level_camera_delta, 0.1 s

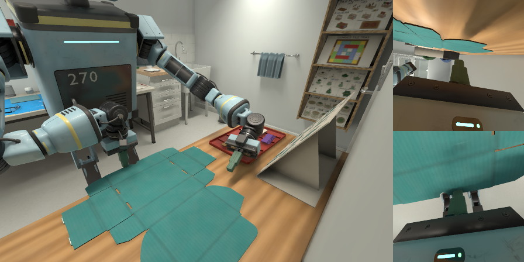R -273 425 554, 0 100 1, -71 0 -71, 0. L 116 378 476, -54 41 -74, 79 -6 -61, 0. Base. Camera 442, 0 45 89, 100 -1 0

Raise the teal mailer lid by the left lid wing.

R500509501500500500500 L500500500500500500501 B500500500
